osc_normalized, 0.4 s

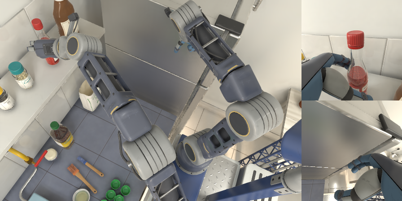R 425 -377 1382, 23 6 -97, -61 -77 -19, 52, tips 12 7 104, 20 72 105, 5 72 105, -8 34 55. L 824 -122 1425, 51 -50 -70, -74 -67 -6, 72, tips 13 3 105, 20 -82 105, 5 -82 106, -9 -34 55. Camera 352 223 2022, 12 -47 -88, -90 -43 10

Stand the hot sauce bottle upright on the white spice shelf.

[-0.002, -0.001, 0.001, 0.000, 0.000, 0.000, -0.28, 0.000, 0.000, 0.000, 0.000, 0.000, 0.000, 0.000, 0.000, 0.000, 0.000, 0.000, 0.000, -0.288, 0.178, 0.152, 0.000, 0.000, 0.000, -0.79, 0.000, 0.000, 0.000, 0.000, 0.000, 0.000, 0.000, 0.000, 0.000, 0.000, 0.000, 0.000]
